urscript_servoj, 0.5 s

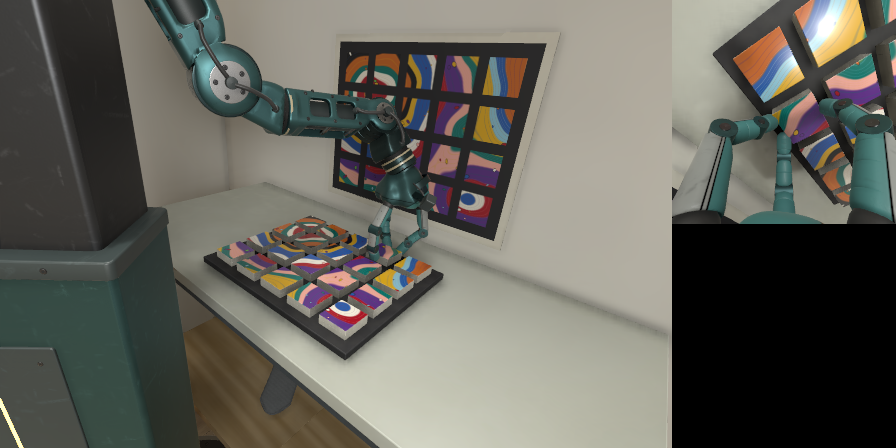R joints 66 19 66 -31 -61 -132, 208 -421 875, -7 7 -100, 28 96 4, 41, tips 0 -17 150, 47 27 152, -14 8 151. Torso joints 842. Base. Camera -405 -261 1194, 91 -7 -41, -5 -100 6
servoj([1.1524, 0.3346, 1.1484, -0.5338, -1.0585, -2.3075])
rq_move(184)
set_thumb([0.000, -0.017, 0.150])
set_index([0.047, 0.027, 0.152])
set_middle([-0.014, 0.008, 0.151])
set_torso([0.842])
set_base([0.000, 0.000, 0.0000])

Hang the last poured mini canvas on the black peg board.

servoj([1.1526, 0.3316, 1.1526, -0.5342, -1.0585, -2.3077])
rq_move(152)
set_thumb([0.000, -0.026, 0.151])
set_index([0.050, 0.030, 0.152])
set_middle([-0.024, 0.014, 0.152])
set_base([0.000, 0.000, 0.0002])
